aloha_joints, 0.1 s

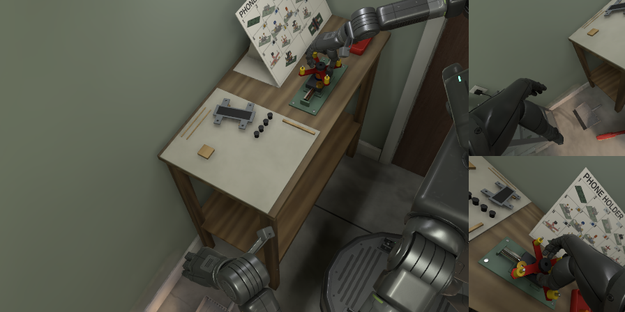R joints 123 66 -122 109 71 -49 45, 530 -317 921, 3 -1 -100, 99 11 3, 39, tips 15 19 124, 24 74 125, 7 74 125, -10 41 65, -22 40 59. L joints 16 66 25 121 70 -98 19, 395 428 988, 0 0 -100, -100 0 0, 96, tips 15 12 123, 21 -106 124, 4 -106 125, -13 -107 122, -28 -104 102. Torso joints 229. Base. Camera 114 592 1926, 38 -40 -84, -82 -57 -10
[0.276, 1.148, 0.439, 2.121, 1.214, -1.705, 0.338, 1.00, 0.015, 0.012, 0.123, 0.021, -0.106, 0.124, 0.004, -0.106, 0.125, -0.013, -0.107, 0.122, -0.028, -0.104, 0.102, 2.150, 1.147, -2.136, 1.898, 1.235, -0.861, 0.790, 0.41, 0.015, 0.019, 0.124, 0.024, 0.074, 0.125, 0.007, 0.074, 0.125, -0.010, 0.041, 0.065, -0.022, 0.040, 0.059, 0.229, 0.000, 0.000, 0.000]

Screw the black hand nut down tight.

[0.275, 1.147, 0.437, 2.121, 1.213, -1.704, 0.338, 1.00, 0.015, 0.012, 0.123, 0.021, -0.106, 0.124, 0.004, -0.106, 0.125, -0.013, -0.107, 0.122, -0.028, -0.104, 0.102, 2.103, 1.182, -2.091, 1.781, 1.612, -0.744, 0.147, 0.41, 0.015, 0.019, 0.124, 0.024, 0.074, 0.125, 0.007, 0.073, 0.125, -0.010, 0.040, 0.066, -0.021, 0.040, 0.059, 0.229, 0.000, 0.000, 0.000]
